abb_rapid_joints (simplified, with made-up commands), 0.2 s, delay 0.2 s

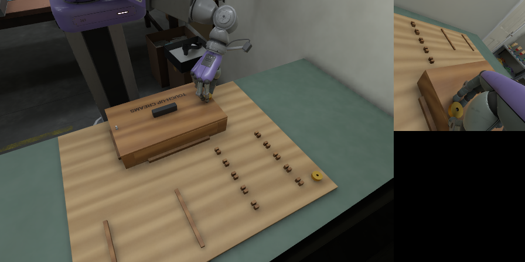R joints -35 80 119 -37 -85 100, 603 246 895, 0 0 -100, 49 -87 0, 26, tips 13 27 122, 24 68 122, 6 67 123, -8 28 66, -17 31 57. Torso joints 700. Base. Camera 1110 -55 1384, -59 30 -75, 46 89 0
MoveAbsJ [-34.5,80.0,119.1,-36.8,-85.3,100.2], v10, fine, tool0;
g_MoveTo 25.9;
Set_thumb [12.8,26.8,121.6];
Set_index [24.1,68.1,122.4];
Set_middle [6.1,67.2,123.1];
Set_ring [-7.7,28.5,65.7];
Set_little [-17.1,31.0,57.2];
Set_torso [700.4];
Set_base [0.0,0.0,0.0];

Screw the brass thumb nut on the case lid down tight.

MoveAbsJ [-34.5,79.9,112.8,-37.2,-83.2,97.4], v150, fine, tool0;
g_MoveTo 24.9;
Set_thumb [14.6,28.3,121.7];
Set_index [24.2,66.7,123.2];
Set_middle [6.2,66.4,123.1];
Set_ring [-8.9,31.6,78.0];
Set_little [-18.2,32.7,71.1];
Set_base [0.2,0.0,0.0];
